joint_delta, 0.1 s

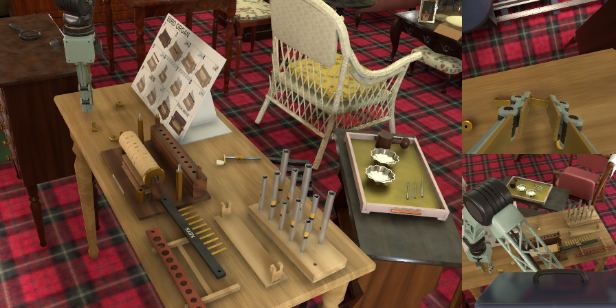R joints -35 48 108 0 24 -125, 646 425 837, 1 0 -100, 35 94 1, 33. Torso joints 154. Camera 295 -1013 1648, 44 69 -57, 86 -50 7

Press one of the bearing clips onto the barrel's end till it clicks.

R538476529508498590487
